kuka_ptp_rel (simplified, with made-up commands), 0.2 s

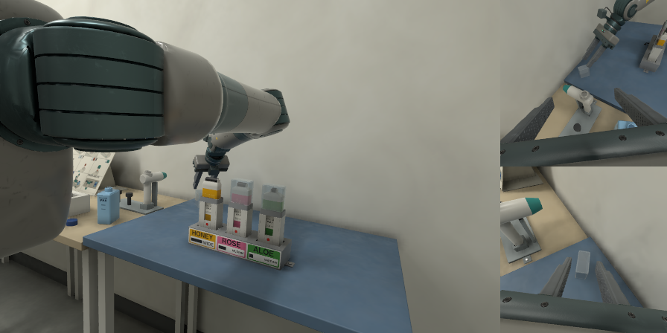R joints 93 7 -112 61 -81 30 5, 843 105 877, 44 50 -74, 75 -66 0, 51. L joints 53 55 -22 92 94 -82 149, 694 367 1035, 44 -63 -64, -82 -57 0, 128. Torso joints 641. Base. Camera -133 -473 1130, 92 35 -14, 37 -93 7

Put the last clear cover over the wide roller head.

R: PTP_REL {A1 -3.44, A2 -2.82, A3 1.72, A4 -6.36, A5 1.57, A6 0.51, A7 -4.56}
L: PTP_REL {A1 -0.01, A2 -0.02, A3 -0.01, A4 -0.09, A5 0.01, A6 0.00, A7 -0.08}
